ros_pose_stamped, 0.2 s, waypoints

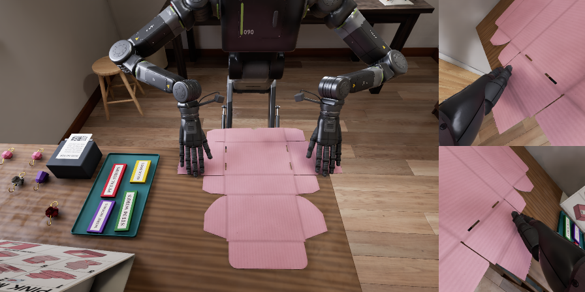R 424 -211 784, -15 -2 -99, 98 13 -16, 30, tips 55 104 74, 27 144 97, 5 155 101, -17 145 97, -39 120 89. L 405 204 784, -15 1 -99, -99 4 15, 31, tips 55 -104 74, 27 -145 95, 4 -155 101, -17 -145 97, -39 -121 88. Base. Camera 1008 -70 1454, -67 -8 -74, -7 100 -4
right_pose: {position: {x: 0.4241, y: -0.2111, z: 0.7840}, orientation: {x: -0.658, y: -0.749, z: 0.058, w: 0.052}}
right_gripper: {position: 0.0304}
right_thumb: {thumb_x: 0.0554, thumb_y: 0.1039, thumb_z: 0.0745}
right_index: {index_x: 0.0271, index_y: 0.1440, index_z: 0.0967}
right_middle: {middle_x: 0.0047, middle_y: 0.1546, middle_z: 0.1006}
right_ring: {ring_x: -0.0174, ring_y: 0.1449, ring_z: 0.0974}
right_little: {little_x: -0.0394, little_y: 0.1203, little_z: 0.0886}
left_pose: {position: {x: 0.4050, y: 0.2043, z: 0.7836}, orientation: {x: 0.690, y: -0.720, z: -0.056, w: 0.052}}
left_gripper: {position: 0.0311}
left_thumb: {thumb_x: 0.0555, thumb_y: -0.1036, thumb_z: 0.0741}
left_index: {index_x: 0.0273, index_y: -0.1449, index_z: 0.0949}
left_middle: {middle_x: 0.0040, middle_y: -0.1546, middle_z: 0.1006}
left_ring: {ring_x: -0.0173, ring_y: -0.1449, ring_z: 0.0974}
left_little: {little_x: -0.0391, little_y: -0.1207, little_z: 0.0881}
base: {forward: 0.0000, left: 0.0000, turn_left: 0.000}

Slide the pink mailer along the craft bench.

right_pose: {position: {x: 0.4191, y: -0.2108, z: 0.7822}, orientation: {x: -0.658, y: -0.748, z: 0.065, w: 0.059}}
right_gripper: {position: 0.0279}
right_thumb: {thumb_x: 0.0559, thumb_y: 0.1036, thumb_z: 0.0739}
right_index: {index_x: 0.0265, index_y: 0.1432, index_z: 0.0971}
right_middle: {middle_x: 0.0050, middle_y: 0.1495, middle_z: 0.1062}
right_ring: {ring_x: -0.0173, ring_y: 0.1450, ring_z: 0.0971}
right_little: {little_x: -0.0393, little_y: 0.1223, little_z: 0.0854}
left_pose: {position: {x: 0.4010, y: 0.2049, z: 0.7820}, orientation: {x: 0.689, y: -0.719, z: -0.063, w: 0.059}}
left_gripper: {position: 0.0276}
left_thumb: {thumb_x: 0.0555, thumb_y: -0.1037, thumb_z: 0.0749}
left_index: {index_x: 0.0265, index_y: -0.1439, index_z: 0.0966}
left_middle: {middle_x: 0.0051, middle_y: -0.1479, middle_z: 0.1077}
left_ring: {ring_x: -0.0173, ring_y: -0.1448, ring_z: 0.0976}
left_little: {little_x: -0.0393, little_y: -0.1223, little_z: 0.0854}
base: {forward: 0.0003, left: 0.0007, turn_left: 0.000}
